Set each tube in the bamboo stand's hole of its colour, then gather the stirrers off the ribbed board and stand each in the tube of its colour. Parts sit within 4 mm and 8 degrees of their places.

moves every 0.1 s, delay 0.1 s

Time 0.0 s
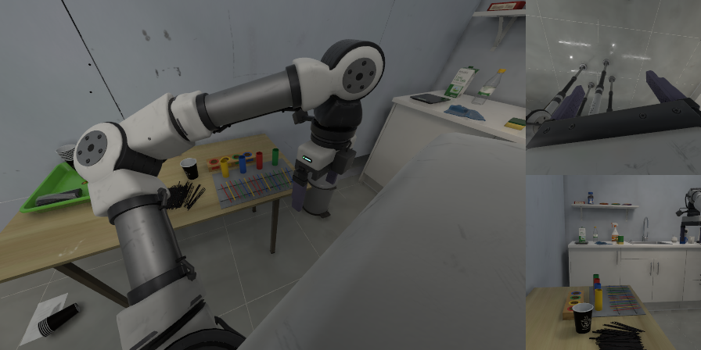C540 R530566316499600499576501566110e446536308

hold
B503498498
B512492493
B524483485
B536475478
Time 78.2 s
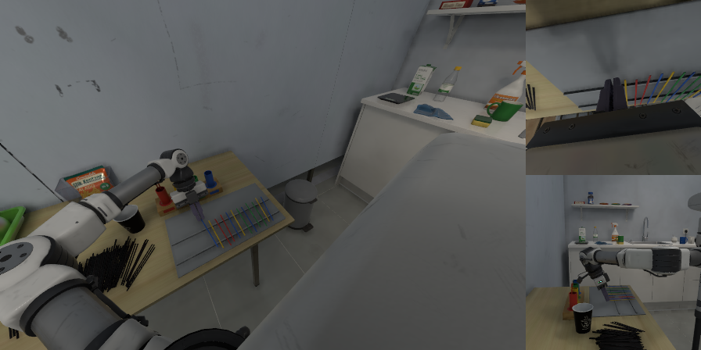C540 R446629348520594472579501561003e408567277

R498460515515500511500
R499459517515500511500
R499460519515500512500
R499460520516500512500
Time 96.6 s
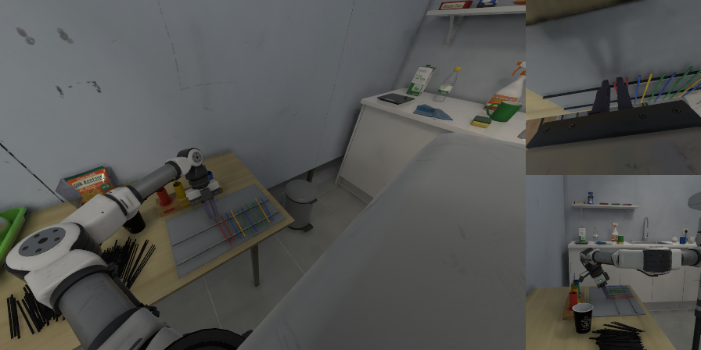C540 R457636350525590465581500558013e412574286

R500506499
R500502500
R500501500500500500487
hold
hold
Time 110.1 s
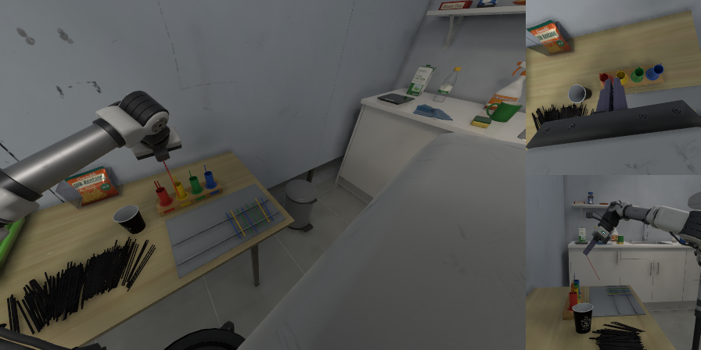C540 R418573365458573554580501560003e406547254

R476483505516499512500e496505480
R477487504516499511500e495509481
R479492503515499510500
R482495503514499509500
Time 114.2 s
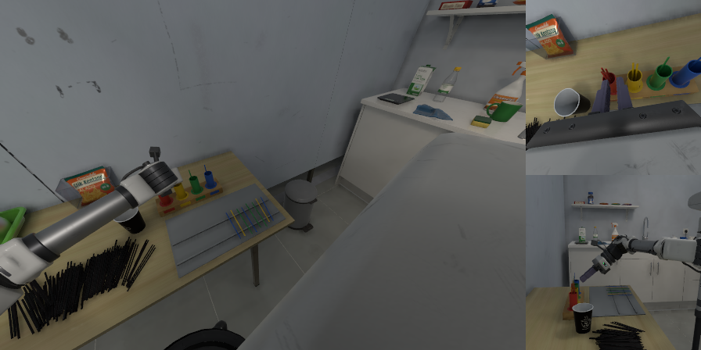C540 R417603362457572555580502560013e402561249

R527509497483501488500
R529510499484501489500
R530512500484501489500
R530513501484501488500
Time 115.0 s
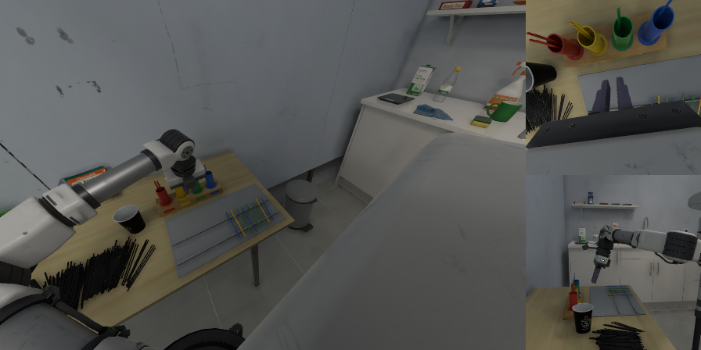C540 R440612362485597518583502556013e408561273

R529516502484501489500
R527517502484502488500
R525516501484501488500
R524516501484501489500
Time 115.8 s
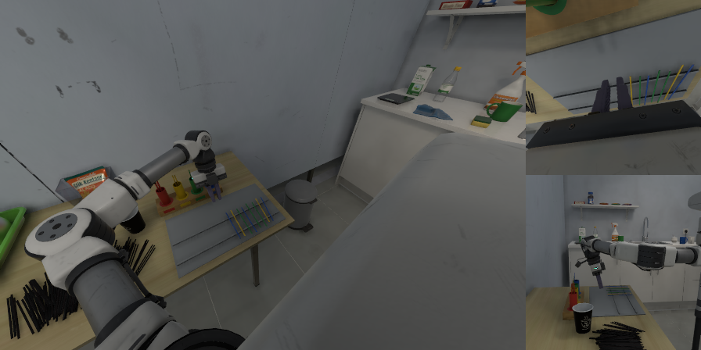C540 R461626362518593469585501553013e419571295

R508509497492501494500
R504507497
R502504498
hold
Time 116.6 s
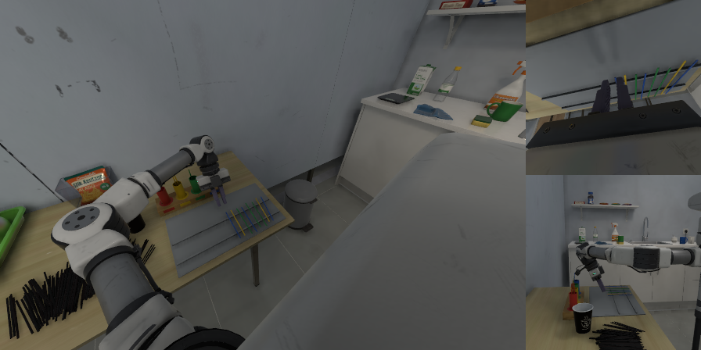C540 R463628361523590463586500552013e420573297

R507517492500499500500
R506520492
R504516495
R502511498
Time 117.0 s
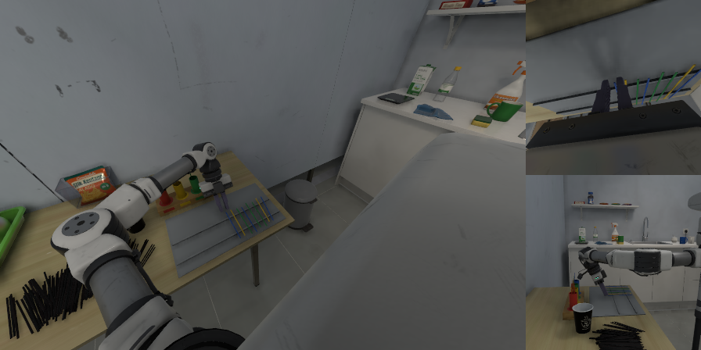C540 R466635358523590463585500552013e419576296

R501506499
hold
R500501500499500500487
hold
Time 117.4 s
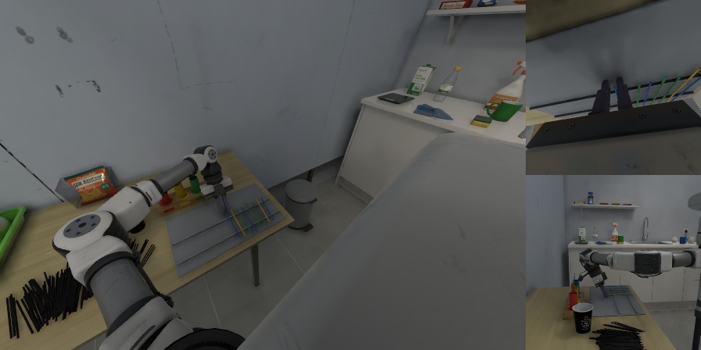C540 R466636358523590462585500552013e419577296

hold
hold
hold
hold
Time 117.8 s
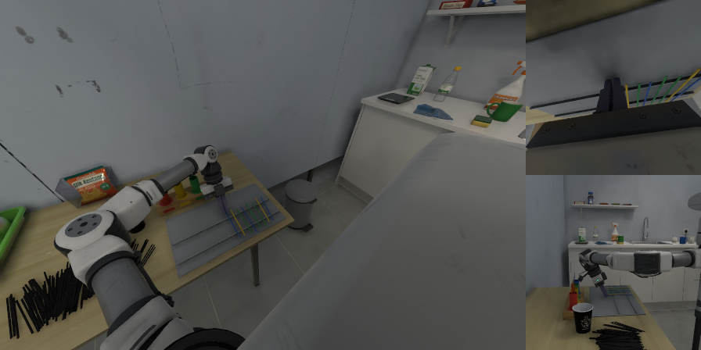C540 R466636358523590462585501553003e419577296

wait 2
R500494501502500501500
R499485502504500502500
R497473505509500506500
R495465508513499509500
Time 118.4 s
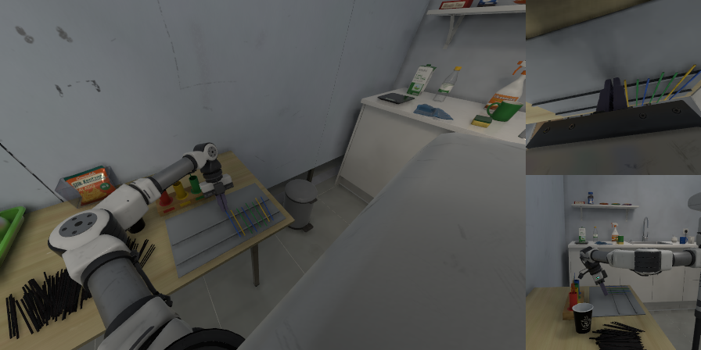C540 R465631359519593468585500553003e418573295

R494461510515499511500
R493459512515499511500
R492459513515499511500
R492460514516499511500
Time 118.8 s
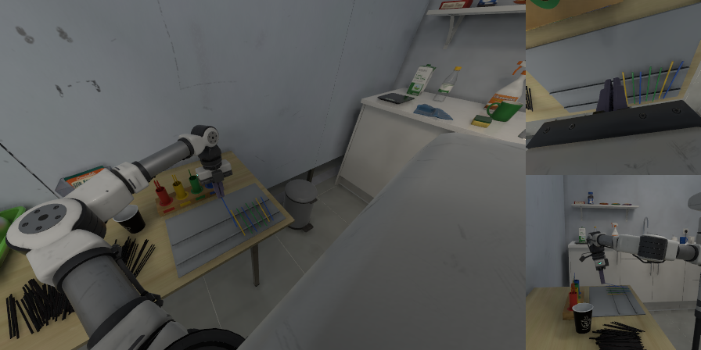C540 R462614364505599489584502554003e417559291

R491460515516499511500
R490461517516499511500
R490462517516499511500
R490463517516499511500
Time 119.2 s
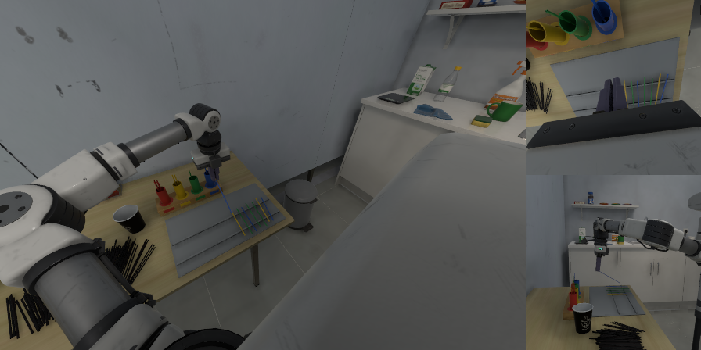C540 R458598371489599512583502556003e418548287

R490464518516499511500e502482493
R490465518516499511500e500493497
R489468518516499511500e500496498
R489471518516499511500e500499499
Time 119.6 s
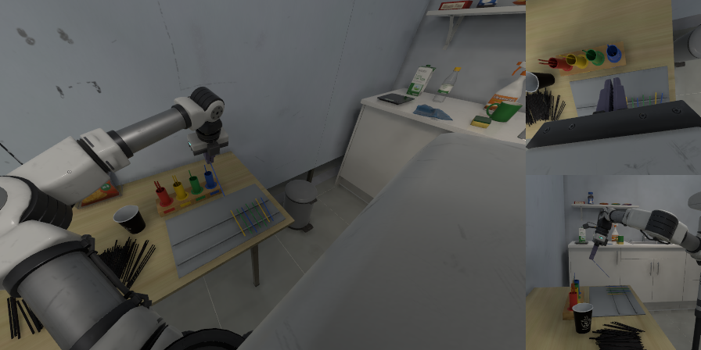C540 R453583379472589536582502558003e418544285

R490472518516499511500e500502501
R490475518516499511500
R490478517516499511500e500497498
R490480516516499512500e499501499
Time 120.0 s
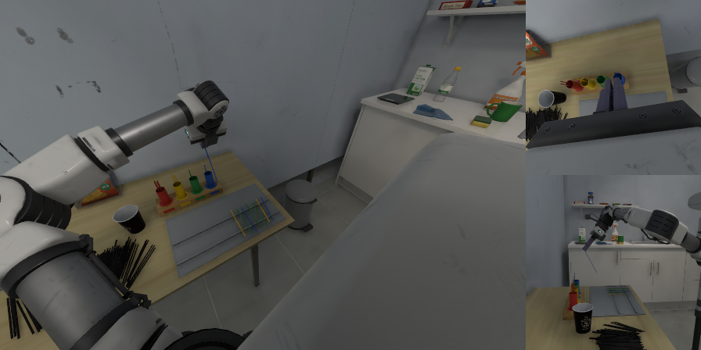C540 R450574385460576552580502559003e418543284

R491484515516499512500e497510502
R491488515516499511500e497509501
R492491513515499510500e498504500
R494494511514499510500
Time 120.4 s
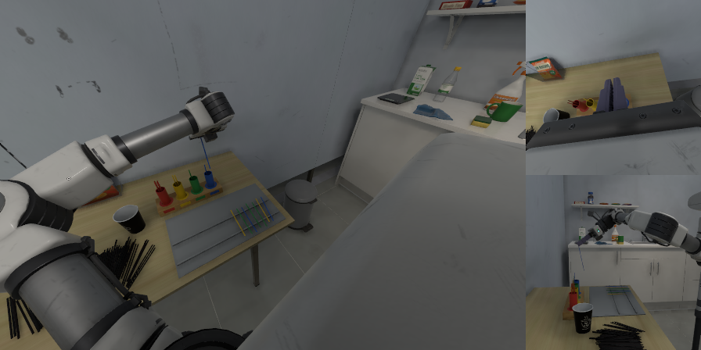C540 R446568392448553567579501561003e418546285

R496498507510499507500
R498500504506500504500
R499500502503500502500
hold
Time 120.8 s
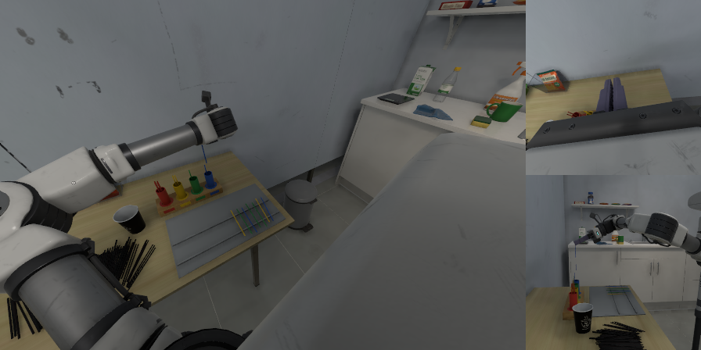C540 R445568394445544571579500562003e417547285

R500500500
hold
R499501500
R499509500
R499519500
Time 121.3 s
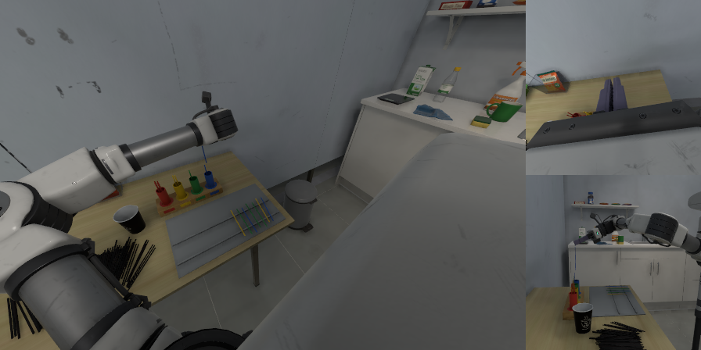C540 R445569394445544571579500562003e417547285

R500534500
R500545501
R500551501e496526506
R500551501e496527506
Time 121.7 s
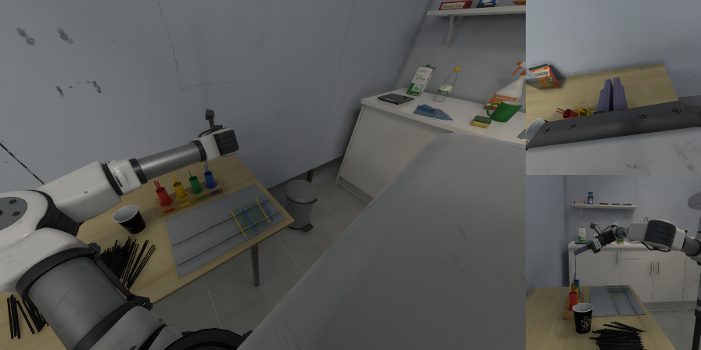C540 R445588394445544571579500562003e416554286

R500545500e497524505
R500537500
R500525499
R500514500
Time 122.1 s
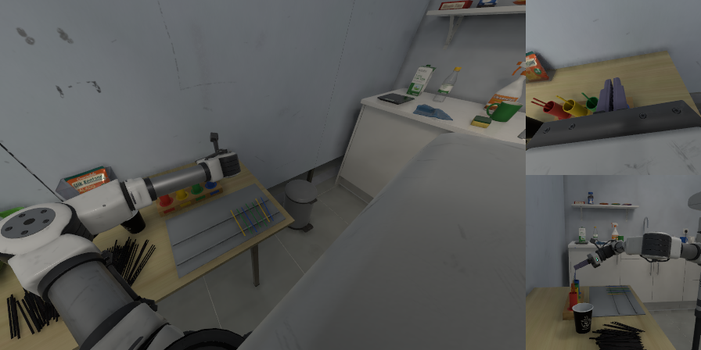C540 R445601394445544571579500561003e415562288

R500506500
R499503500
hold
hold
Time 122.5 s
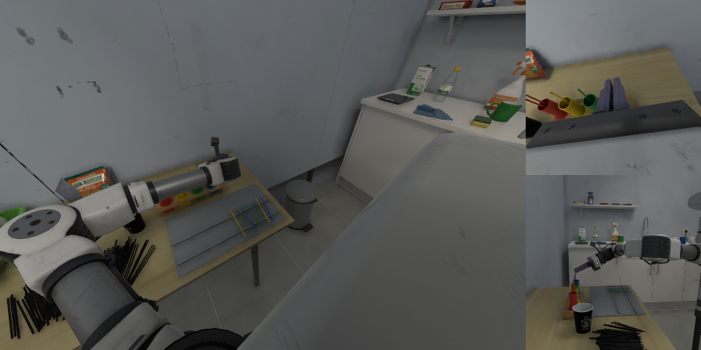C540 R445603394445544571579500562003e415563288

R500501500
hold
R500501500500500500510
hold
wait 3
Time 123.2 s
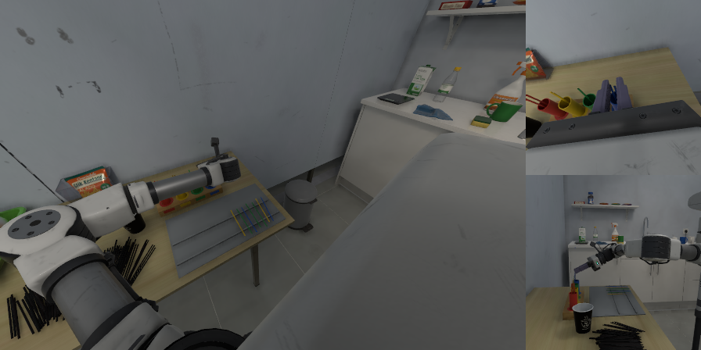C540 R445603394445544571579500561013e415563288

hold
hold
hold
R501499498498500498500
R504498495494500496500
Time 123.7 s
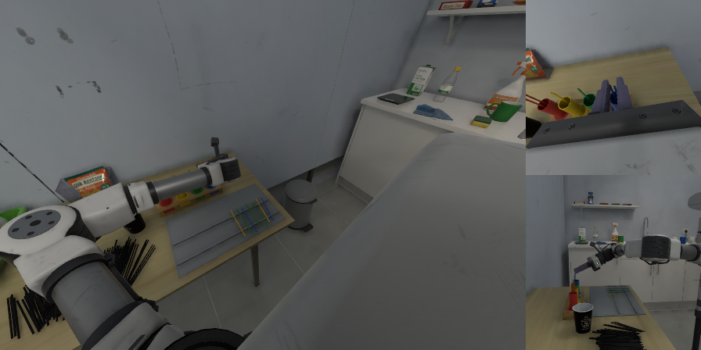C540 R445603393445545571579500561013e415563288

R508497490490501493500
R511497487487501491500
R512500486485501490500
R512502486484502489500
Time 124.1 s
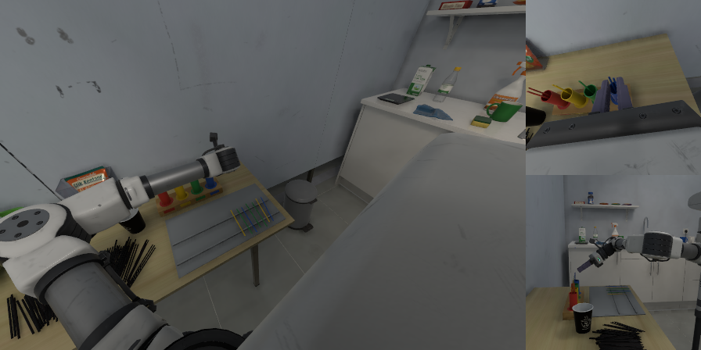C540 R449602389452562562580501561013e415560287

R512505486483502489500
R512506486483501489500e501503503
R512509487484501489500
R511511487484501488500
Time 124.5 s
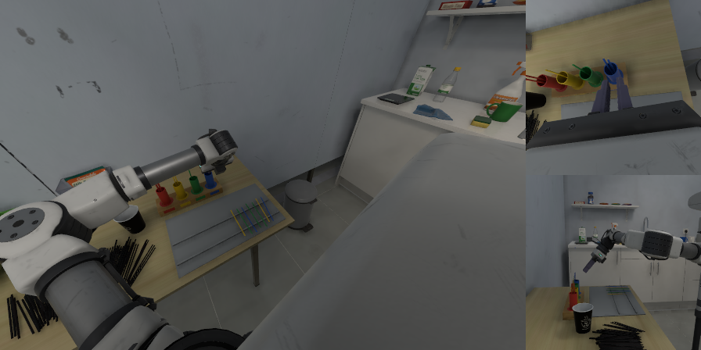C540 R454605383465582546581502558013e415561288

R510512487484501489500
R511513487484501489500
R511514488483501489500
R510515488483501489500
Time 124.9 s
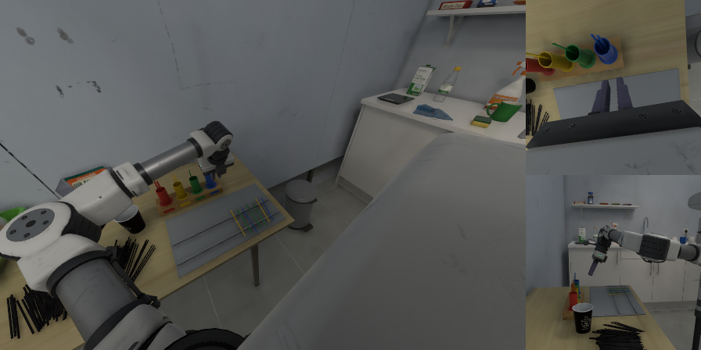C540 R458610377479594526583503556013e416563291

R509515488484502489500
R509516488484502489500
R509516489484501489500
R509517489484501489500
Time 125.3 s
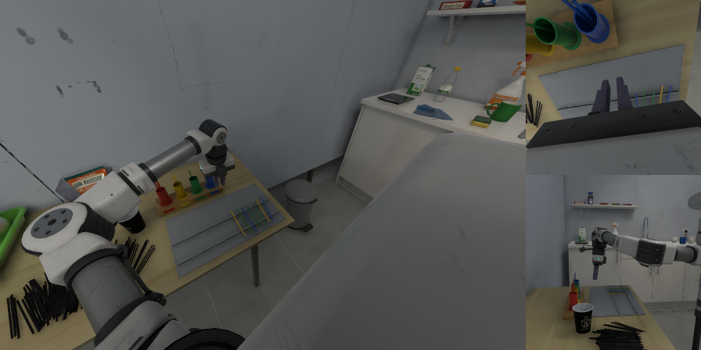C540 R462617372497600500584502554013e418568294

R509517489484501489500
R508516490484501489500e508506511
R508515490484501489500e508499510
R507514490484501489500e508496509
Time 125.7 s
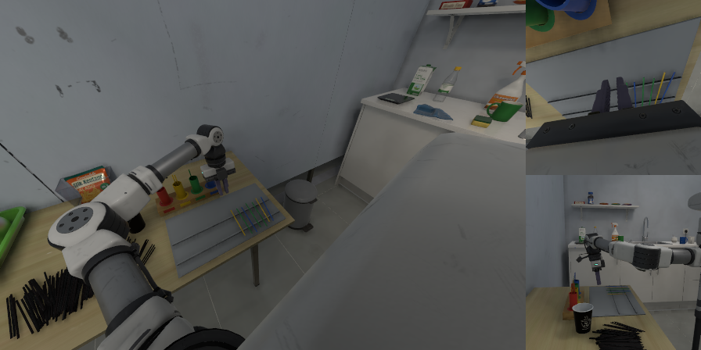C540 R465622368511597480585501552013e421571298

R506512491485501490500e508501509
R505511493487501491500e508503509
R504509495492501494500e505501506
R503508496e501498501
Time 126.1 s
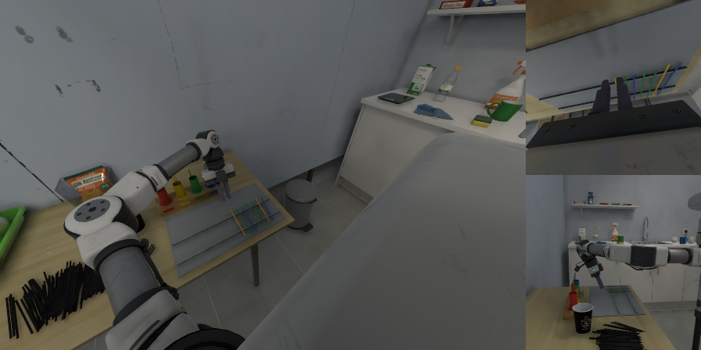C540 R468627365522590463586500551013e424571302

R501505497e500497501
R500503499500500500500
hold
hold
hold
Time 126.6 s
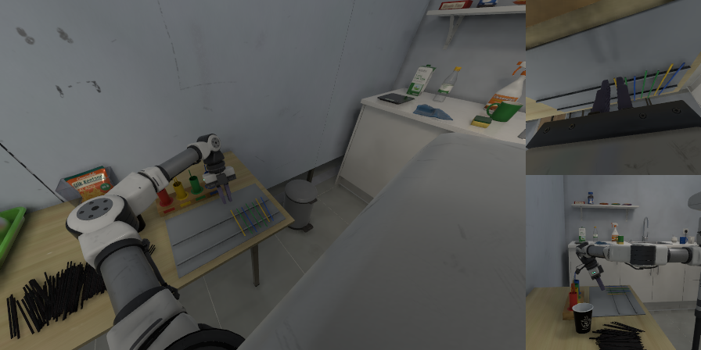C540 R468629364522590462586500550013e424571302

R503509495
R506517490
R505519490499500500500
R503516495
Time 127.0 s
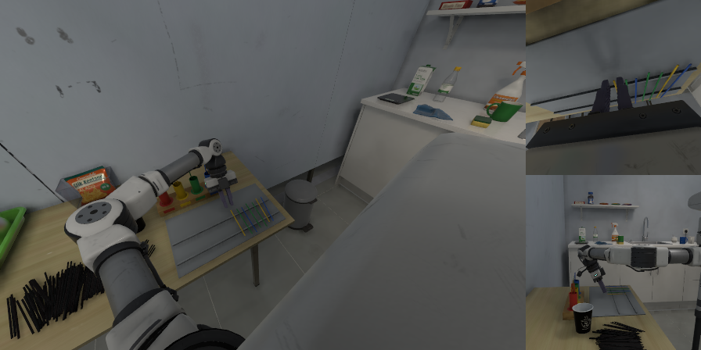C540 R470634361522590462586500550013e422574300

R502511498
R501506499
hold
R500501500500500500487
hold
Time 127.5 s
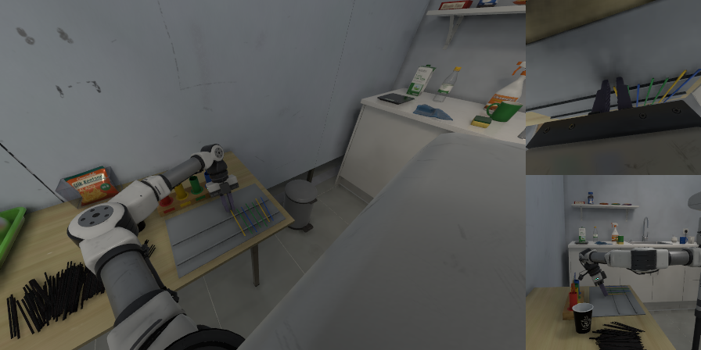C540 R470637361522590462586500550013e422575300

hold
hold
hold
hold
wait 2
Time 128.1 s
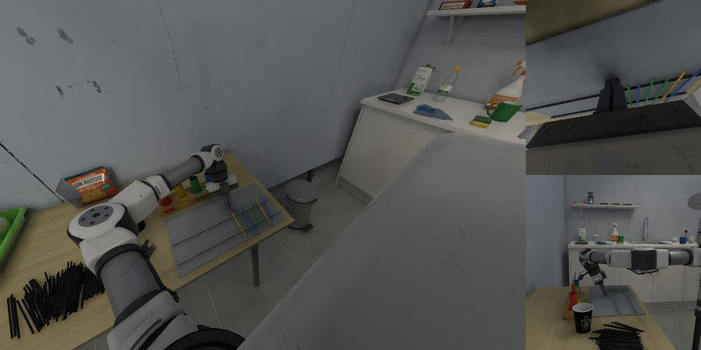C540 R470637361522590462586500550003e422575300

R499494500502500501500
R497485501504500503500
R493473503509499506500
R490465504513499509500
R486461505515499510500
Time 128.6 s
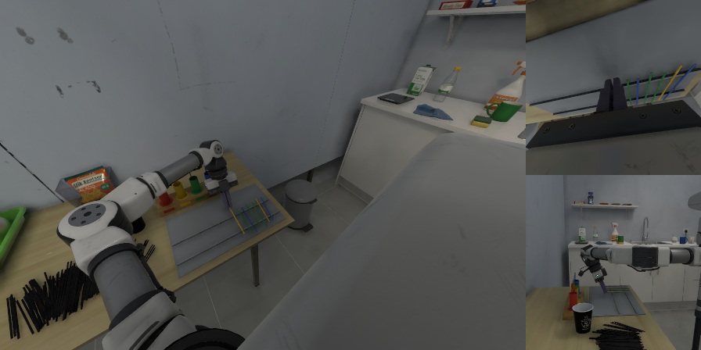C540 R468628362515595473586501551003e420567296

R484459506515499510500
R481459506515498511500
R480460506516498511500
R478460506516499511500
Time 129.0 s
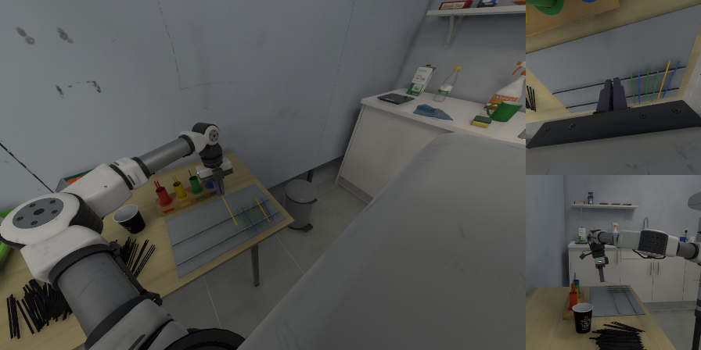C540 R461613364502600492585502553003e417554288

R477461506516499511500
R475462507516499511500
R474463507516499511500e494486478
R473464507516499511500e492495480
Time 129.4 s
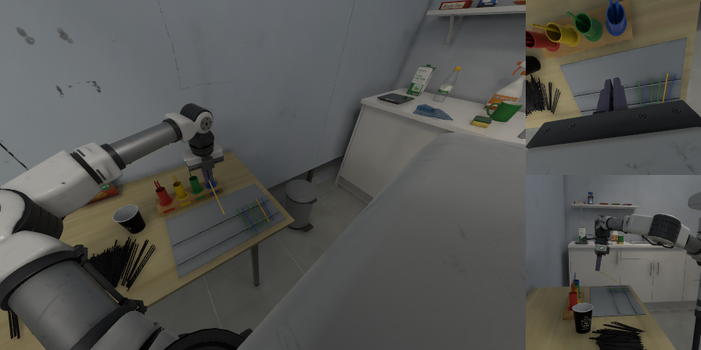C540 R450595367485597518583503555003e414545278

R473466506516499511500e493495479
R473468506516499511500e494495480
R473470507516498511500e492504483
R473473507516498511500e491506483
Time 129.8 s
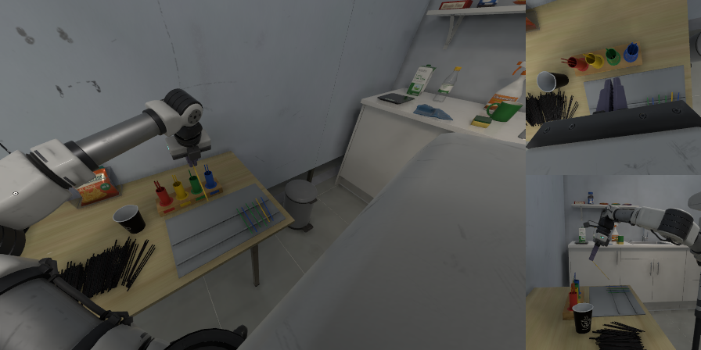C540 R440583370472589536582503557003e411545270

R472476506516499511500e493502481
R473477506516499511500
R475480506516499511500
R477484506516499511500
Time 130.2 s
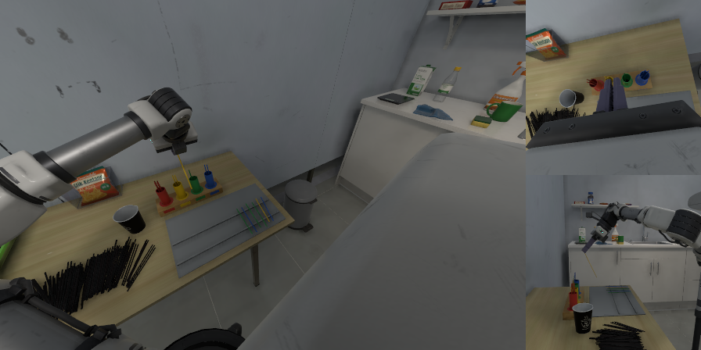C540 R428572373457571556580502560003e409545262

R477488505516499511500
R479492504515498510500
R483495503514499509500
R489498503510499507500
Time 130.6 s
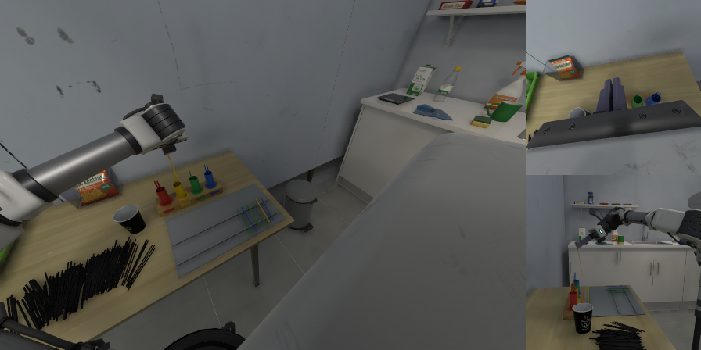C540 R420568374448553567579500561003e407547256

R493499501506499505500
R498500501503500502500
hold
R500500500
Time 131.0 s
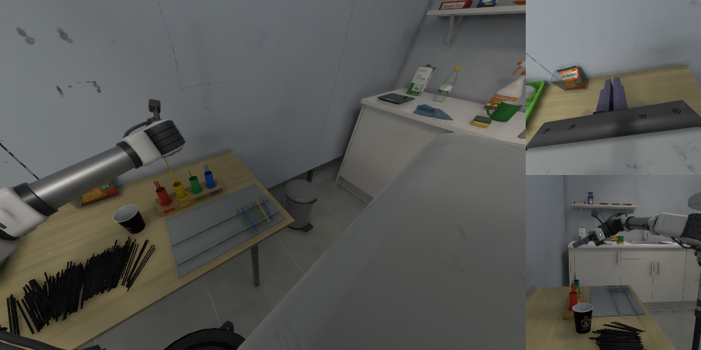C540 R417568375445544571579500561003e406548255

hold
R500501500
R500508500
R500519500
R499534500e495519502
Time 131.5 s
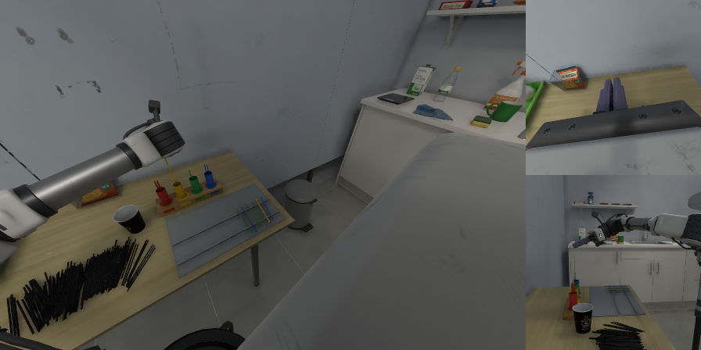C540 R417570375445544571579500561003e405550255

R499546500e494525503
R499552500e494529504
R500551500
R500545500
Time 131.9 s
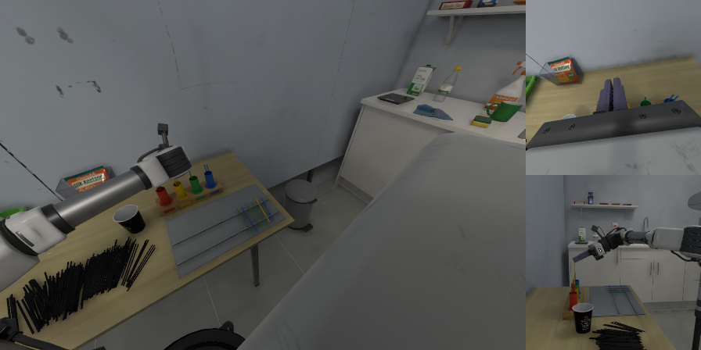C540 R417591375445544571579500561003e403561256

R500537500
R499525500
R499514500
R500507500
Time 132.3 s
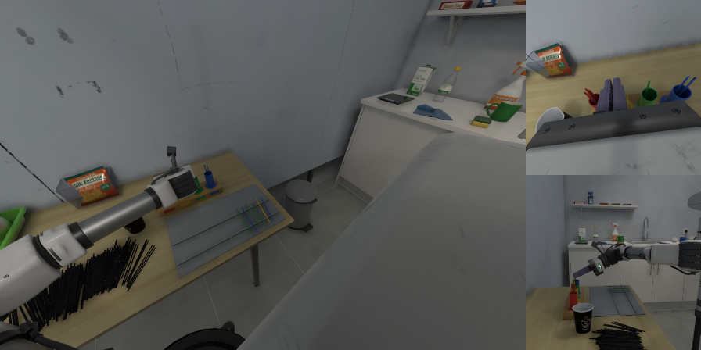C540 R417602375445544571579499561003e402567257

R500503500
hold
hold
R500501500500500500510
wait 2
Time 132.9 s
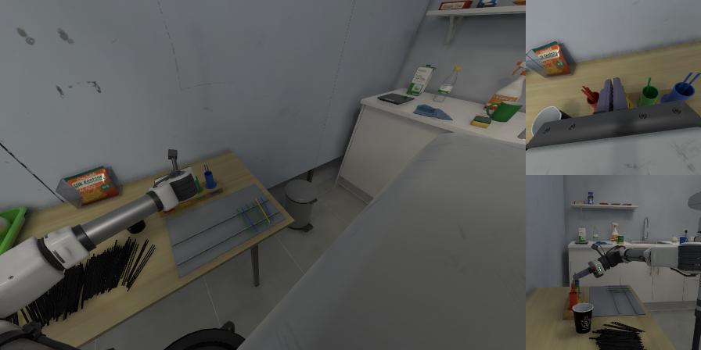C540 R417603375445543571579499561003e402567257

hold
hold
hold
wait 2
R502499498497500498500
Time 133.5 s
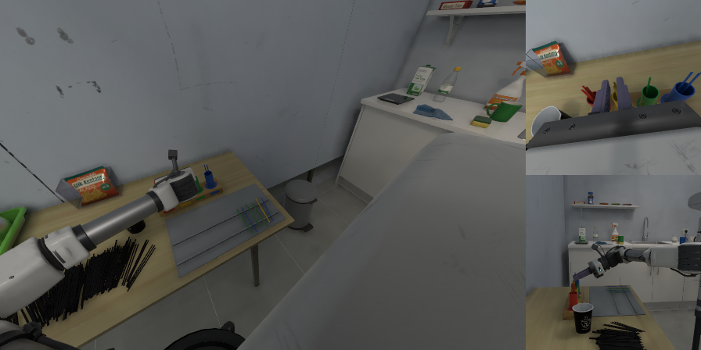C540 R417603375445544571579499561013e402567257

R505498495494500496500
R510497492490500494500
R515498490487501491500
R519499491485502489500
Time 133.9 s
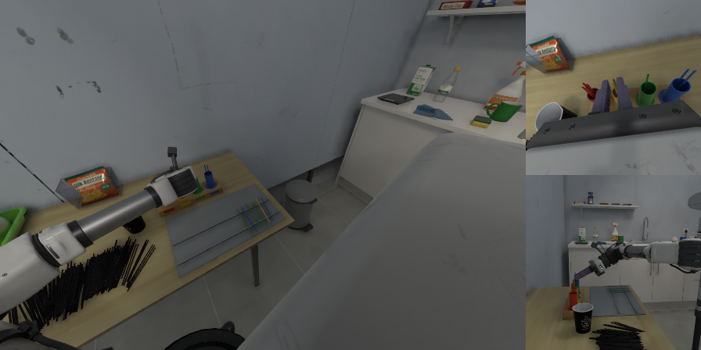C540 R420602373448554566579501561013e403562257

R522502491484502489500
R525505493483501489500e505491516
R526507495483501489500e506496521
R527509497484501488500
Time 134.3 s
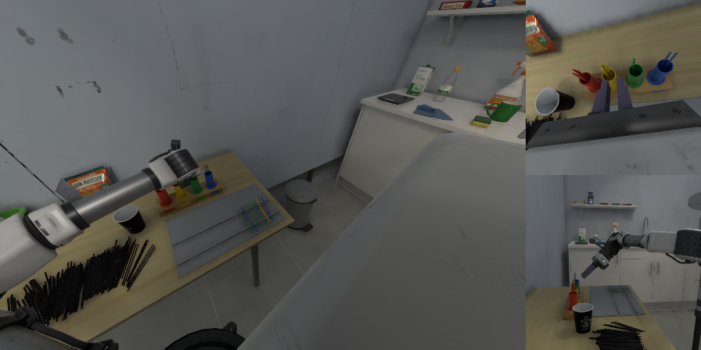C540 R430603369460575552581502559013e405558263

R528510498484501488500
R529511499484501489500
R530513499484501489500
R530515499484501489500
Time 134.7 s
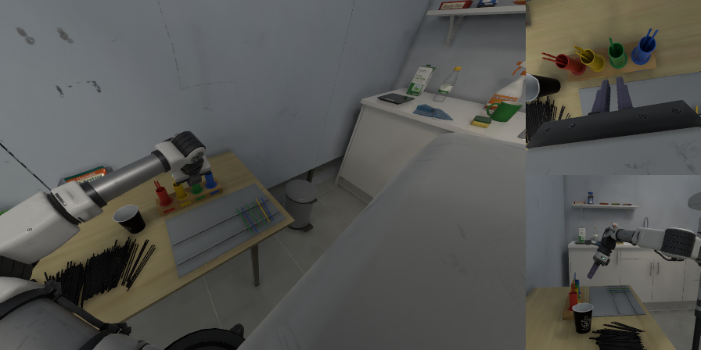C540 R441608368474590534582502557013e408558274

R530515500484501489500
R530516501484502489500
R529516501484501489500
R528516500484501489500
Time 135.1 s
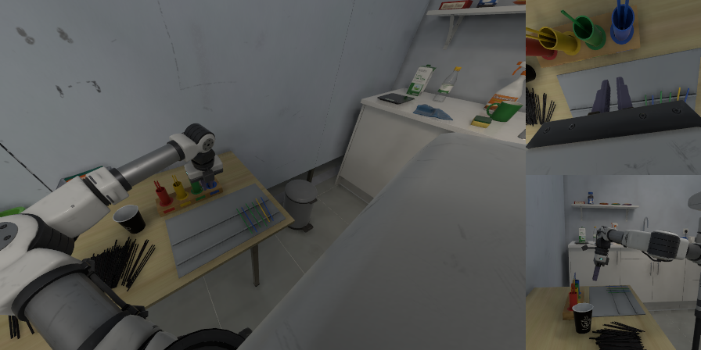C540 R454614368489599512584502555013e413562286

R527516500484501489500
R525517500484502489500
R523517499484501489500
R521515498484501489500
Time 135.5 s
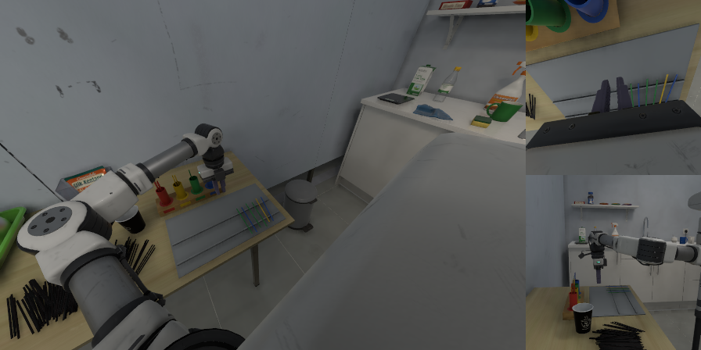C540 R464621368505599489585502553013e420568296

R519514497484501489500
R515513497485501489500e514514517
R511512496487501491500e512504513
R507509497492501494500
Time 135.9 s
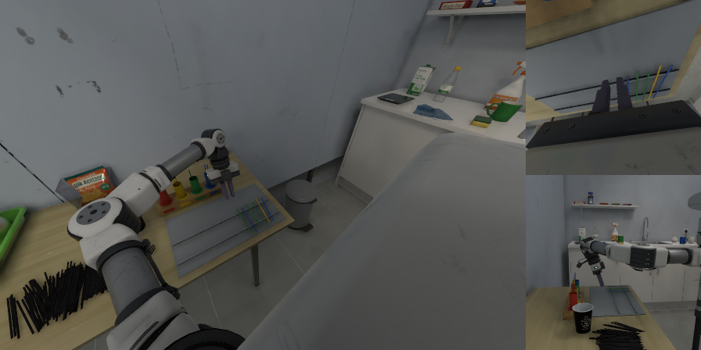C540 R472627367520592467586500552013e425574303

R505507498
R502504499
R501503499
hold
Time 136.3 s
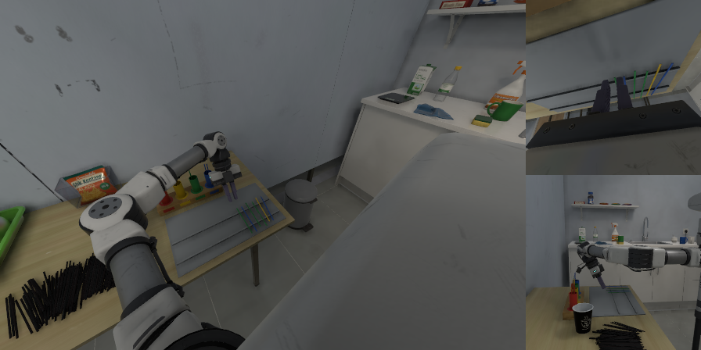C540 R473628366522590462586500551013e426573304

hold
hold
R503508494500499500500
R505516490
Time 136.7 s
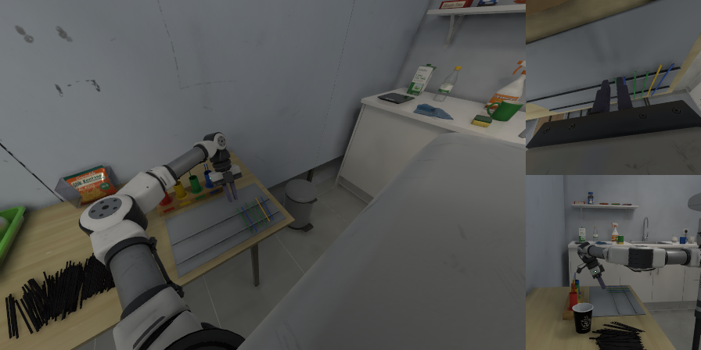C540 R474629365523590463586500551013e426574304

R505519491
R503516495
R501511497
R500506499
